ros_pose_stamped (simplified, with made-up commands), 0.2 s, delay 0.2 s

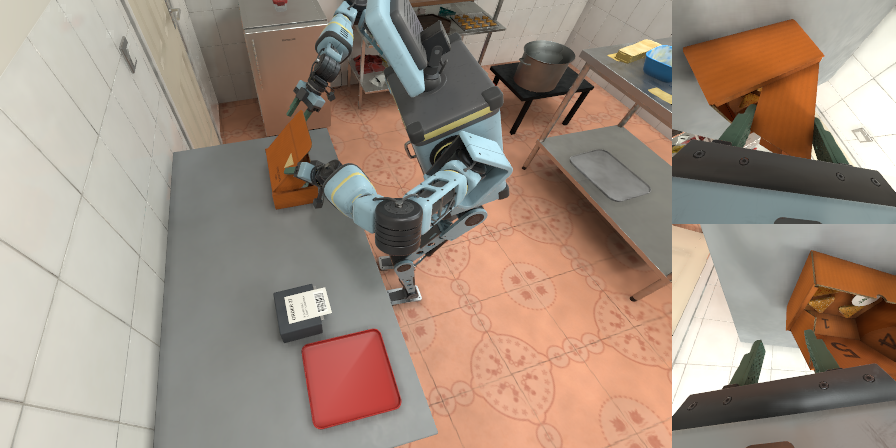R 504 -190 167, 61 20 -77, -50 85 -18, 55. L 511 64 129, 55 -63 -55, 75 7 66, 70. Base. Camera 476 850 911, -7 -59 -81, -99 12 -1
right_pose: {position: {x: 0.5036, y: -0.1898, z: 0.1672}, orientation: {x: -0.274, y: 0.899, z: 0.005, w: 0.343}}
right_gripper: {position: 0.0552}
left_pose: {position: {x: 0.5115, y: 0.0638, z: 0.1291}, orientation: {x: 0.680, y: 0.558, z: 0.014, w: 0.476}}
left_gripper: {position: 0.0705}
base: {forward: 0.0000, left: 0.0000, turn_left: 0.000}

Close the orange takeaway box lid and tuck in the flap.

right_pose: {position: {x: 0.5206, y: -0.1803, z: 0.2015}, orientation: {x: -0.495, y: 0.839, z: -0.013, w: 0.224}}
left_pose: {position: {x: 0.5113, y: 0.0640, z: 0.1270}, orientation: {x: 0.681, y: 0.560, z: 0.011, w: 0.473}}
left_gripper: {position: 0.0669}
